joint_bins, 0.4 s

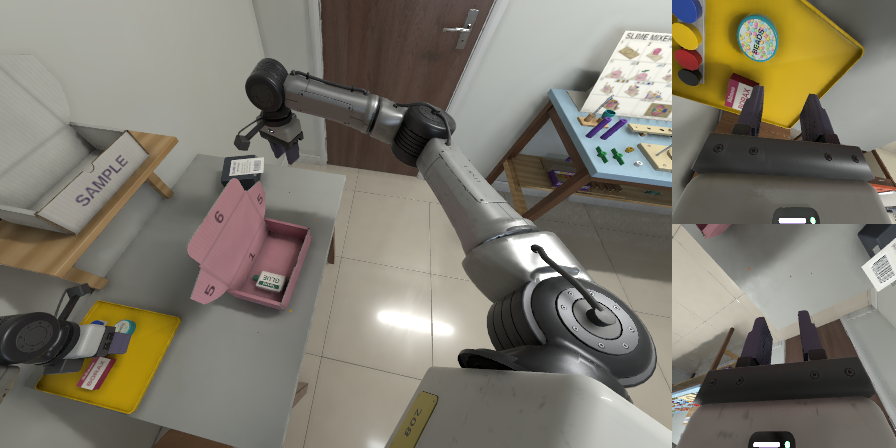R joints 83 43 -72 78 82 -103 -65, 614 -318 228, -2 -1 -100, 99 14 -2, 35. L joints 77 40 -86 82 81 -84 0, 599 256 80, -1 -1 -100, -67 -74 1, 47. Torso joints 305. Base. Camera 205 -51 640, 34 -39 -85, -75 -66 0

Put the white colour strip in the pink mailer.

128 128 128 128 128 128 128 94 130 102 132 36 133 132 18 126 128 128 128 128
